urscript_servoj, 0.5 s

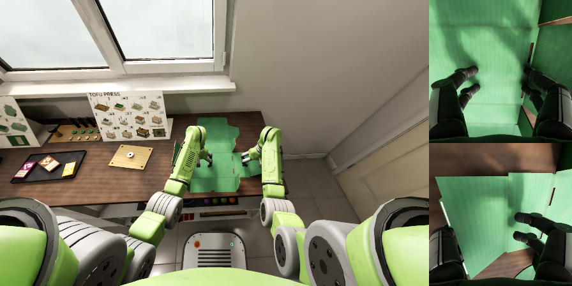R joints 7 7 20 78 140 134 35, 506 -205 11, -1 17 -98, -2 98 17, 43, tips 18 -30 131, 18 30 130, -18 29 131, -18 -30 131. L joints -15 -1 43 58 137 124 63, 508 78 17, 1 0 -100, -1 100 0, 79, tips 19 48 147, 18 -47 146, -18 -47 146, -18 49 146. Torso joints 731. Base. Head 0 54. Camera 101 -1 768, 59 0 -81, 0 -100 0
servoj([0.1169, 0.1174, 0.3479, 1.3593, 2.4478, 2.3451, 0.6083]) # right
rq_move(168) # right
set_thumb([0.018, -0.030, 0.131]) # right
set_index([0.018, 0.030, 0.130]) # right
set_middle([-0.018, 0.029, 0.131]) # right
set_ring([-0.018, -0.030, 0.131]) # right
servoj([-0.2698, -0.0124, 0.7464, 1.0168, 2.3866, 2.1688, 1.0985]) # left
rq_move(96) # left
set_thumb([0.019, 0.048, 0.147]) # left
set_index([0.018, -0.047, 0.146]) # left
set_middle([-0.018, -0.047, 0.146]) # left
set_ring([-0.018, 0.049, 0.146]) # left
set_torso([0.731])
set_base([0.000, 0.000, 0.0000])
set_head([-0.0009, 0.9430])

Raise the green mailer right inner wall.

servoj([-0.0193, 0.0712, 0.5326, 1.3906, 2.2304, 2.6480, 0.5440]) # right
rq_move(184) # right
set_thumb([0.018, -0.027, 0.130]) # right
set_index([0.018, 0.021, 0.127]) # right
set_middle([-0.018, 0.021, 0.128]) # right
set_ring([-0.018, -0.022, 0.128]) # right
servoj([-0.2672, 0.0014, 0.7143, 1.0014, 2.4078, 2.1351, 1.1154]) # left
rq_move(93) # left
set_thumb([0.018, 0.047, 0.147]) # left
set_index([0.018, -0.050, 0.148]) # left
set_middle([-0.018, -0.049, 0.147]) # left
set_ring([-0.018, 0.046, 0.147]) # left
set_torso([0.729])
